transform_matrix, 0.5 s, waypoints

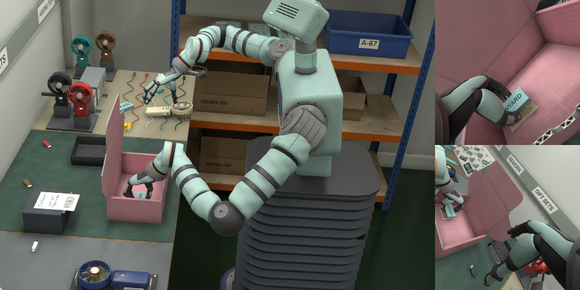R 478 -105 243, 13 6 -99, 90 41 14, 81, tips 13 -10 103, 18 89 104, 3 90 105. L 516 150 36, 0 0 -100, -100 1 0, 29, tips 12 -17 105, 18 -58 105, 3 -58 105. Base. Camera 331 1597 1162, -2 -85 -53, -100 -2 7
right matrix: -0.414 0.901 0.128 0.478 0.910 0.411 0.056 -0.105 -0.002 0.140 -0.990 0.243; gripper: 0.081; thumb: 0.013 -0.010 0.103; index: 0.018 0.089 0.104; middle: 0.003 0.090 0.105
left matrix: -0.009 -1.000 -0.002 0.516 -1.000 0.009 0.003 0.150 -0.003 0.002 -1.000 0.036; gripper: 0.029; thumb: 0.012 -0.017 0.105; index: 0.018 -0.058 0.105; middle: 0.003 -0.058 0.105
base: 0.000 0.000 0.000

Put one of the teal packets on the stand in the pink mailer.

right matrix: -0.414 0.901 0.128 0.478 0.910 0.411 0.056 -0.105 -0.002 0.139 -0.990 0.243
left matrix: -0.009 -1.000 -0.002 0.516 -1.000 0.009 0.003 0.151 -0.003 0.002 -1.000 0.036; gripper: 0.043; thumb: 0.012 -0.010 0.105; index: 0.018 -0.067 0.105; middle: 0.003 -0.068 0.105
